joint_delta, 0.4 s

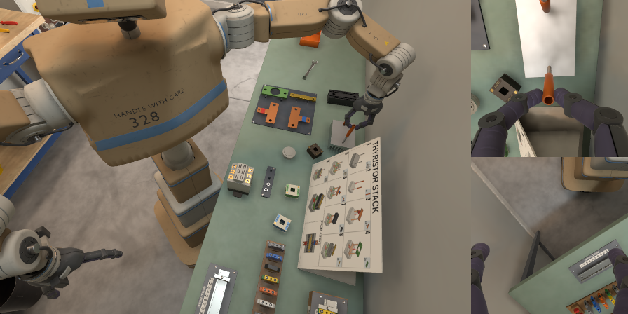R joints -31 140 24 127 -50 22 69, 314 -352 290, 0 0 -100, 0 100 0, 126, tips 0 -74 146, 0 74 147. L joints 100 67 -123 63 -70 15 -55, 339 611 156, -1 -1 -100, 78 63 -1, 9, tips 0 12 147, 0 -13 147. Torso joints 667. Base. Camera 567 -106 918, -43 29 -86, 57 82 -1

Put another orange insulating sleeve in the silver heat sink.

L410481512471576512513491t500494498i500508498 B500500500
